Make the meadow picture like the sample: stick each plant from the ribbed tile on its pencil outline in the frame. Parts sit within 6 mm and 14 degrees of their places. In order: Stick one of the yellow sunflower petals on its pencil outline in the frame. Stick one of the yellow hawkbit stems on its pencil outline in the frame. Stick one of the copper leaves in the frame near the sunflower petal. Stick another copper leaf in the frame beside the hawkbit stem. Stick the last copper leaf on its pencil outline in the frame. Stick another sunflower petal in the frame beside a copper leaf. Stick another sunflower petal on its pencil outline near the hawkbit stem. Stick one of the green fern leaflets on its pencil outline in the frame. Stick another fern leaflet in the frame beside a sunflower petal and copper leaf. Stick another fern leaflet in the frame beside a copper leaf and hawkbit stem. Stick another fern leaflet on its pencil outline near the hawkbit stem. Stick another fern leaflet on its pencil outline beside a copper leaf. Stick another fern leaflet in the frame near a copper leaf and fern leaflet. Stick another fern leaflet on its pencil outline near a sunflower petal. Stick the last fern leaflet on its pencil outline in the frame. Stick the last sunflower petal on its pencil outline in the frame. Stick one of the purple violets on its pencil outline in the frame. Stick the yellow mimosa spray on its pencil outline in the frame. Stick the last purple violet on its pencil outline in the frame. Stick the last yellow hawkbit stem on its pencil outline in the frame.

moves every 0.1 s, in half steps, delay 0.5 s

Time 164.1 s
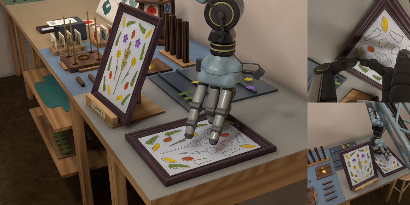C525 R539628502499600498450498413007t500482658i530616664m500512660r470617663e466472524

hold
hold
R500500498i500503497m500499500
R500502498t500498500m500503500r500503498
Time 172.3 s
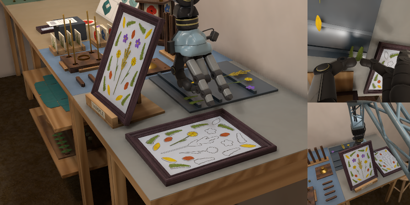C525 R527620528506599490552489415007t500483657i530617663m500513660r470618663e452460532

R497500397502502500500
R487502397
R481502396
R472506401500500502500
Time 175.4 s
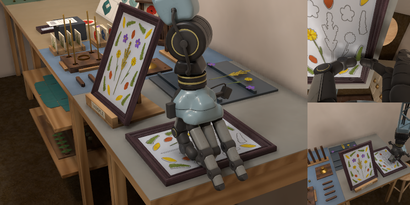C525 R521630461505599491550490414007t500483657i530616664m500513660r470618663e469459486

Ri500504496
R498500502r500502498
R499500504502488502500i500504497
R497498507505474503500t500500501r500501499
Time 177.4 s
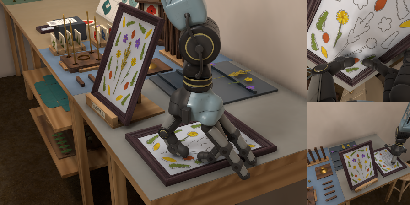C525 R520631465496600502590505457019t500477658i530624657m500520659r470624657e470460468

Rm500502503
R500506498
Rm500503503
R498506500
hold
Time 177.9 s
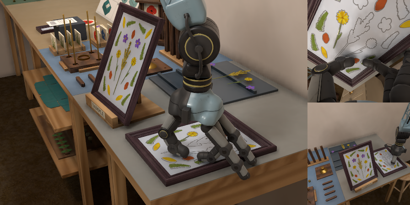C525 R520631465496600502590504457019t500477658i530624657m500520659r470624657e470460468

Rm500504504
Rm500504504
R500498502
R503488508500502502500m500505504
R514476522500504500500
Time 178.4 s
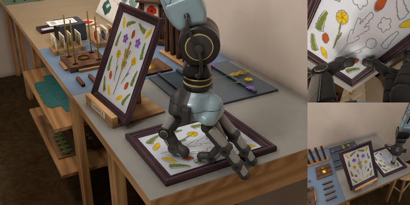C525 R520631465496600502590504457018t500477658i530624657m500519659r470624657e470460468

R525468538500508498500m500500499
R534466563497514496500m500498498
R537470581497518496500m500497498
R533474594495520495500
R527480595495522495500m500499499
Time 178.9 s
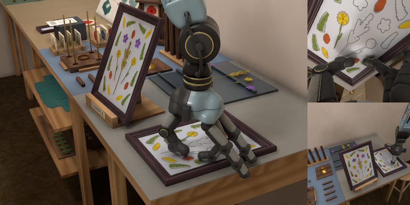C525 R520630466496600502590505456022t500477658i530624657m500523663r470624657e469458470

R520484600495524493500
R510488602495524493500
R500492602495524493500
R494494601495524495500
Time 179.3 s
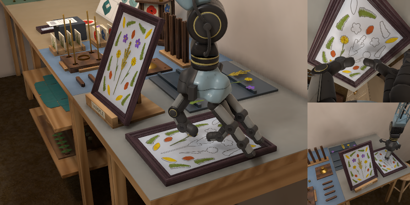C525 R527623481499600501584502446021t500477658i530624657m500521661r470624657e466456484

R485498598493522495500
R477502598493520495500
R469508595495518495500
R465512586495516497500
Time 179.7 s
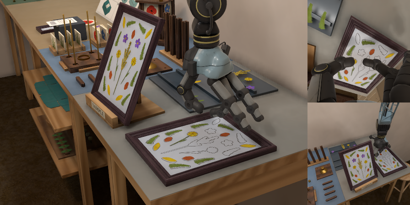C525 R531619503503600497573496432020t500477658i530624657m500521660r470624657e462455505

R469518565496512499500
R475524543498508498500
R486522521
R493514507
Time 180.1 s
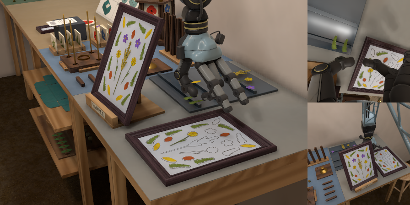C525 R527619524506600493560491421020t500477658i530624657m500521660r470624657e454457526

hold
R500502500
hold
hold
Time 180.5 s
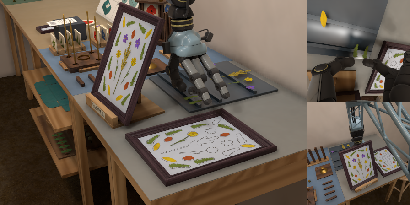C525 R520624537506599490553488416020t500477658i530624657m500521660r470624657e450461537

R500510500500502500500
R502520500500504500500
R502520500
R500514500
hold
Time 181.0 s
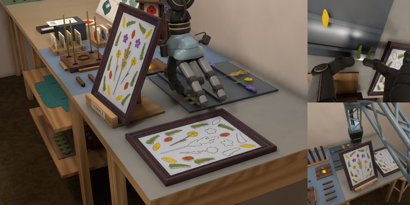C525 R520625537506599490553488416020t500477658i530624657m500521660r470624657e450461537

hold
hold
hold
Rt500503500m500497500
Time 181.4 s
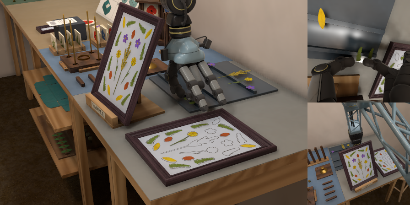C525 R521628537506599490552488415020t500477658i530624657m500521660r470624657e452464538

Rt500505500m500495500
hold
Rt500504500m500495500
Rt500504500m500500501
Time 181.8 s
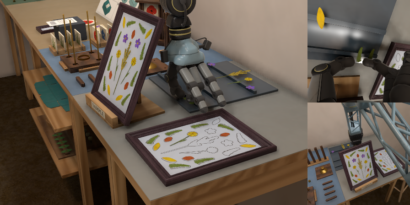C525 R520629537506599490552488415020t500477658i530624657m500520660r470624657e452464538

Rt500499499m500499499r500499501
Ri500497503r500497503
Ri500495504m500498499r500495504
R500498500t500501500i500495504m500497500r500495504
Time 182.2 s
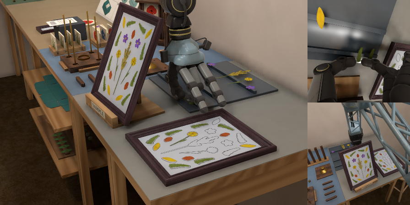C525 R520629537506599490552488415011t500481658i530624657m500516660r470624657e452464538

R500494500t500501500m500498500r500496503
R502488500i500498501
R502486498t500501500
Ri500499501m500499500r500499501
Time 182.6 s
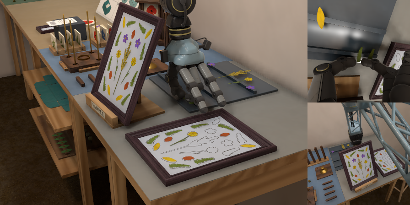C525 R520629537506599490552488415011t500481658i530622659m500516660r470622659e452464538

hold
hold
R504492497t500501500m500499500
R506484491
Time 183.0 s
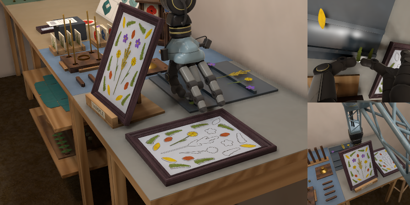C525 R520627537506599490552488415009t500482658i530618662m500514660r470618662e451463538

R518478474500498500500
R529476458
R540478440500496500500m500499499
R545480423500494502500
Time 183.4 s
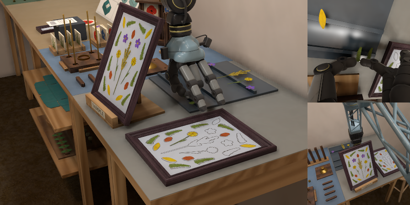C525 R521626537506599490552488415007t500482658i530618663m500513660r470617663e451463538

R543482415502492502500t500501500
R541486411502492500500
R532490409500492500500
R528494407500492500500
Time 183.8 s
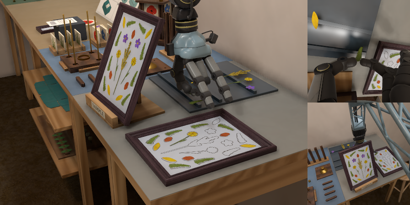C525 R527621529507599490553488416007t500483658i530617663m500513660r470617663e453460531

R524498406502492500500
R517500403502492500500
R511502404500492500500
R507506405500492500500
